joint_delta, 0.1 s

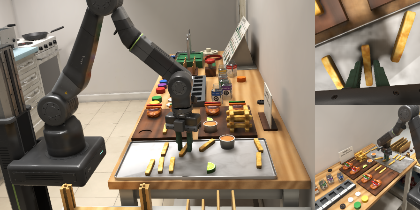R joints -1 40 93 0 47 -75, 529 -55 20, 0 -1 -100, 97 -23 0, 23. Torso joints 441. Base. Camera 698 -1141 580, -21 92 -34, 98 19 -9

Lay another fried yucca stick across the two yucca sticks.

R500500499500501500496 B500500500
